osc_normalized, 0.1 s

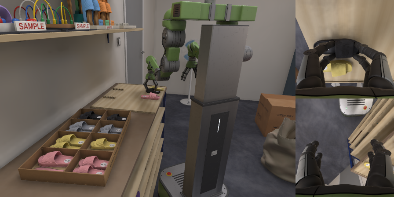R 356 -156 163, 0 0 -100, 0 100 0, 126, tips 18 -74 147, 18 74 147, -18 74 147, -18 -74 147. L 556 119 39, 0 0 -100, 62 78 0, 48, tips 18 32 146, 18 -32 146, -18 -32 146, -18 32 146. Base. Camera -937 809 575, 85 -38 -36, -40 -92 1

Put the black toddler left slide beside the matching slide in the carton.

[0.000, 0.000, 0.000, 0.000, 0.000, 0.000, -1.00, 0.000, 0.000, 0.000, 0.000, 0.000, 0.000, 0.000, 0.000, 0.000, 0.000, 0.000, 0.000, 0.001, 0.003, 0.002, 0.000, 0.000, 0.000, 0.35, 0.000, 0.000, 0.000, 0.000, 0.000, 0.000, 0.000, 0.000, 0.000, 0.000, 0.014, 0.000, 0.000, 0.000, 0.000]
